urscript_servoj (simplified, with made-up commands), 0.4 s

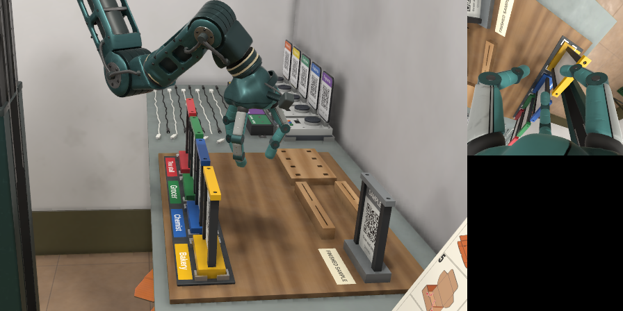R joints 54 30 97 32 -97 140, 410 -349 245, 2 0 -100, -100 2 -2, 58, tips 0 -38 152, 32 19 153, -32 19 152. Torso joints 791. Base. Camera 202 -1348 633, 16 92 -36, 99 -16 5
servoj([0.9406, 0.5166, 1.6941, 0.5607, -1.7011, 2.4397])
rq_move(154)
set_thumb([0.000, -0.038, 0.152])
set_index([0.032, 0.019, 0.153])
set_middle([-0.032, 0.019, 0.152])
set_torso([0.791])
set_base([0.000, 0.000, 0.0000])

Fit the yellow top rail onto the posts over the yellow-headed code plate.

servoj([0.9115, 0.5475, 1.6592, 0.5469, -1.6817, 2.4578])
rq_move(99)
set_thumb([0.000, -0.053, 0.152])
set_index([0.046, 0.027, 0.153])
set_middle([-0.046, 0.027, 0.152])
set_base([0.000, 0.000, 0.0002])
